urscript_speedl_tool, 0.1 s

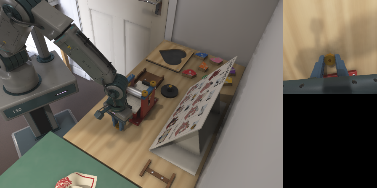R -69 726 524, -1 100 0, -79 -1 62, 24. Base. Camera 753, 2 71 70, 100 -3 0

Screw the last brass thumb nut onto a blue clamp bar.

speedl(in_tool([-0.028, -0.003, -0.205, -0.01, -0.04, -1.60]), a=5)
rq_move(255)
set_base([0.000, 0.000, 0.00])
